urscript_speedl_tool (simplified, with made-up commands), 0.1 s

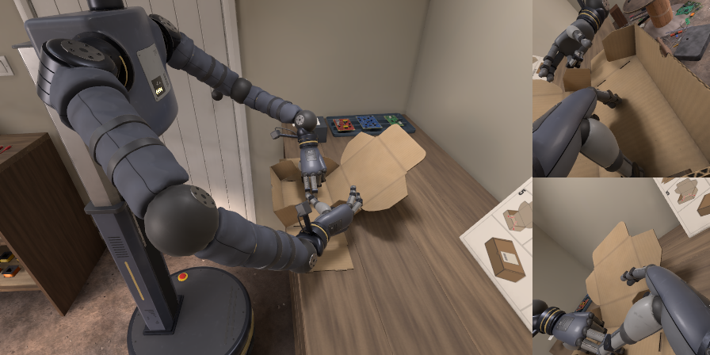R 146 472 621, -1 7 100, 100 -8 1, 96, tips 15 -12 123, 24 106 124, 7 106 125, -10 40 66, -21 39 60. L 104 564 771, 2 100 -3, -8 4 100, 96, tips 15 14 122, 24 -106 124, 6 -107 125, -10 -40 66, -21 -39 60. Base. Camera 1439, -3 55 83, 100 5 0

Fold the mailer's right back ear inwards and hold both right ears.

right: speedl(in_tool([-0.017, 0.036, -0.006, 0.00, 0.01, 0.05]), a=5)
right: rq_move(0)
right: set_thumb([0.000, 0.000, 0.000])
right: set_index([0.000, 0.000, 0.000])
right: set_middle([0.000, 0.000, 0.000])
right: set_ring([0.000, 0.000, 0.000])
right: set_little([0.000, 0.000, 0.000])
left: speedl(in_tool([0.000, 0.000, 0.000, 0.00, 0.00, 0.00]), a=5)
left: rq_move(15)
left: set_thumb([0.000, 0.000, 0.000])
left: set_index([0.000, 0.000, 0.000])
left: set_middle([0.000, 0.000, 0.000])
left: set_ring([0.000, 0.000, 0.000])
left: set_little([0.000, 0.000, 0.000])
set_base([0.000, 0.000, 0.00])
